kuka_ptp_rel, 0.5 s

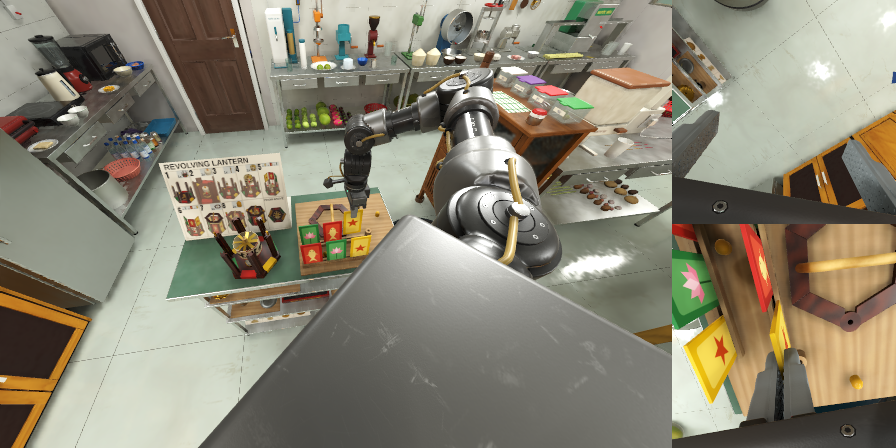R joints 95 71 -119 109 -67 -4 -106, 392 -494 156, -3 2 -100, 78 -62 -3, 3. L joints -30 140 37 99 -77 40 134, 482 409 499, 0 0 -100, 0 100 0, 110. Torso joints 912. Base. Head -49 51. Camera 98 -58 742, 41 -48 -78, -76 -65 0

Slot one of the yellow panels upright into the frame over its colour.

R: PTP_REL {A1 3.15, A2 -14.41, A3 3.84, A4 -12.58, A5 -5.29, A6 7.72, A7 -9.57}
R: GRIP(0.0)
L: PTP_REL {A1 0.34, A2 -0.20, A3 0.11, A4 0.52, A5 -0.10, A6 -0.06, A7 0.30}
